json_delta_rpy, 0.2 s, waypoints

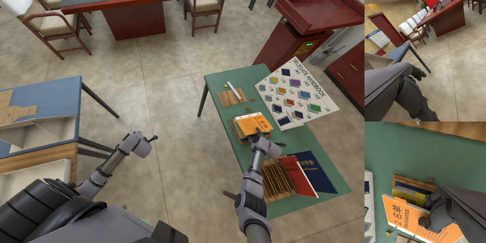R 673 -307 75, 93 27 -26, -24 -11 -96, 6, tips 15 33 124, 21 55 125, 5 53 124, -11 53 122, -29 52 109. L 290 338 75, 6 -2 -100, -31 -95 -1, 96, tips 15 12 123, 26 -105 124, 5 -106 125, -16 -106 122, -40 -102 103. Base. Camera 212 25 878, 35 17 -92, 43 -90 0

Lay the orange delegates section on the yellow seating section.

{"right": {"position": {"x": -1.2, "y": 0.5, "z": -4.7}, "rotation": {"roll": -0.9, "pitch": 9.5, "yaw": 0.5}, "grip": 0.17, "thumb": {"thumb_x": 0.0, "thumb_y": -3.5, "thumb_z": -0.5}, "index": {"index_x": 1.0, "index_y": 5.8, "index_z": 0.0}, "middle": {"middle_x": 0.0, "middle_y": 10.0, "middle_z": 0.4}, "ring": {"ring_x": -1.0, "ring_y": 9.1, "ring_z": 0.0}, "little": {"little_x": -1.5, "little_y": 9.1, "little_z": 0.0}}, "left": {"position": {"x": -0.3, "y": 0.5, "z": 0.2}}, "base": {"forward": -0.1, "left": 0.1, "turn_left": 0.0}}
